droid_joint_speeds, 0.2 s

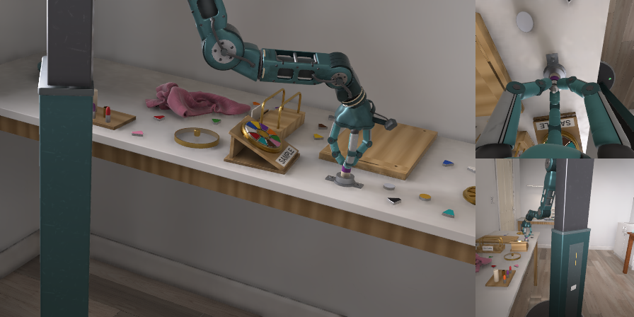R joints 5 17 73 19 -53 152, 540 -11 58, 0 2 -100, -96 -28 -1, 11, tips 0 -14 151, 11 6 151, -12 7 151. Torso joints 809. Base. Camera -106 -1676 761, 20 90 -38, 98 -18 9

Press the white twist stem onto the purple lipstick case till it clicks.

[0.00, 0.00, 0.00, 0.00, 0.00, 0.00, 0.82, 0.000, 0.000, 0.000, 0.000, 0.000, 0.000, 0.000, 0.000, 0.000, 0.000, 0.000, 0.000, 0.00]
